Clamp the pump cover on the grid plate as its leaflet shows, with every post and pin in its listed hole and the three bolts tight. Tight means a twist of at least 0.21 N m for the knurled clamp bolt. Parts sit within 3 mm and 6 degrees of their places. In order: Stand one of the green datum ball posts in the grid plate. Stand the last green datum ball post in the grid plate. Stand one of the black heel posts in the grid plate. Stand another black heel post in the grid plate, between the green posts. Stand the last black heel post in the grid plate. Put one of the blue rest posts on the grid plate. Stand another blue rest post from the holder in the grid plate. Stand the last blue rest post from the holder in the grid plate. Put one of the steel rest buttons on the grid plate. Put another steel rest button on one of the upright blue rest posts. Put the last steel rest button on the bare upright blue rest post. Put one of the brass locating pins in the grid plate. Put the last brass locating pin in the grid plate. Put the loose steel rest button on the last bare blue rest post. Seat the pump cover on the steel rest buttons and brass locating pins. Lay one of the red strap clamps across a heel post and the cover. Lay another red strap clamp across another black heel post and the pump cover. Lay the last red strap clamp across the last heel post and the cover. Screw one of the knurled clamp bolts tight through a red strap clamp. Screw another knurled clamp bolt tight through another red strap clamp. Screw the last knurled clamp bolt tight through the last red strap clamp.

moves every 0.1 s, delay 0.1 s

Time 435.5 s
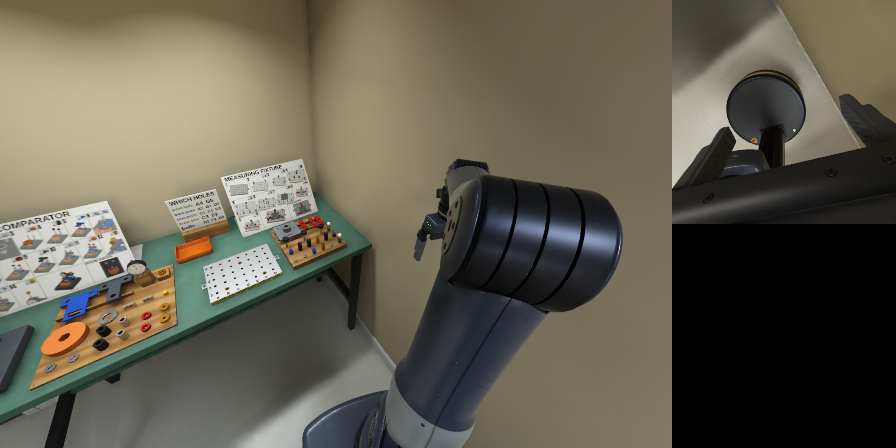C538 R569615360499600500597501525110e537533285

hold
B503500501
B511501505
B521501510
B532502515
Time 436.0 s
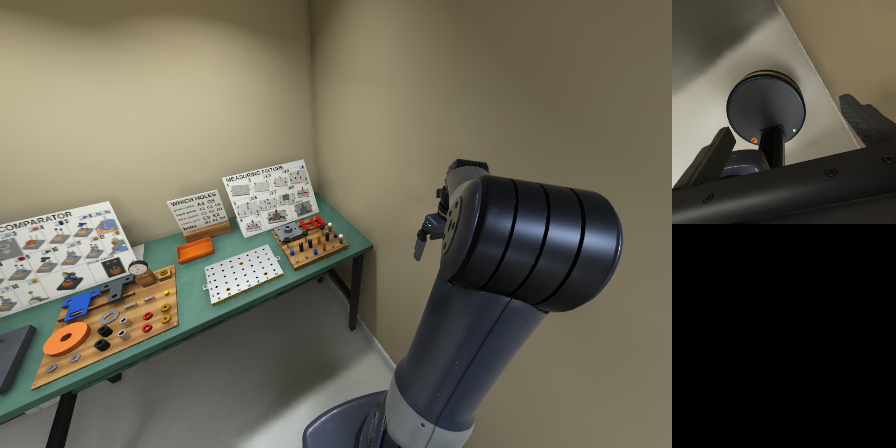C538 R569615361499600500597501525110e538533285

B541503520
B550504524
B556504526
B562505530
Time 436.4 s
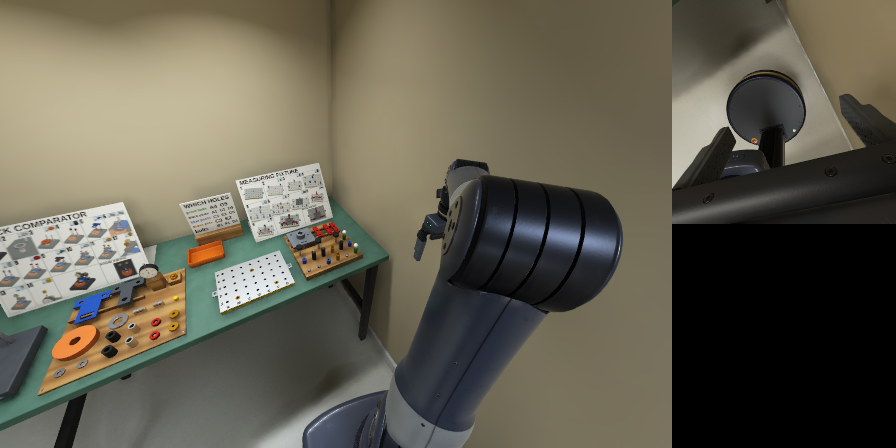C538 R569615360499600500597501525110e539533283

B566505532
B568506532
B566506531
B565505531
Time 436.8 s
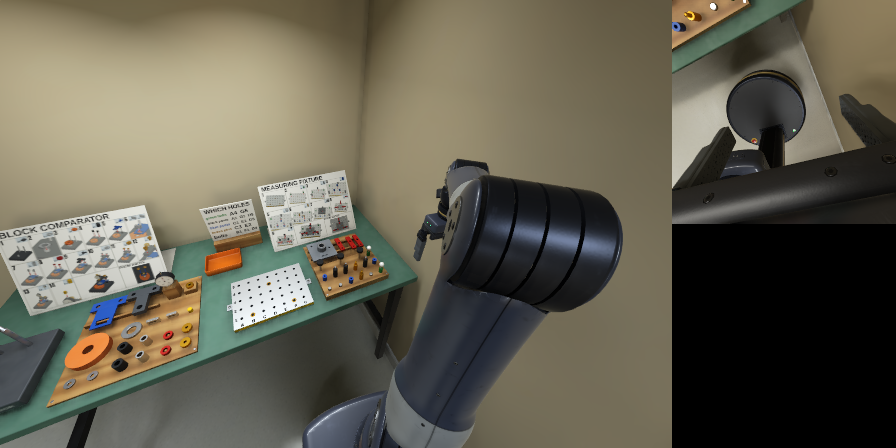C538 R569615360499600500597501525110e539533281

B561505530
B556504527
B548504523
B540503519
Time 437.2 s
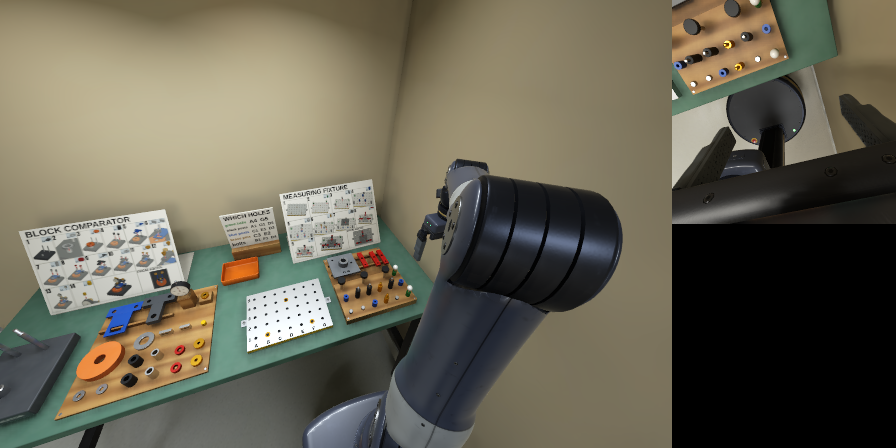C538 R569615360499600500597501525110e539533282

B531502515
B521501510
B510501505
hold
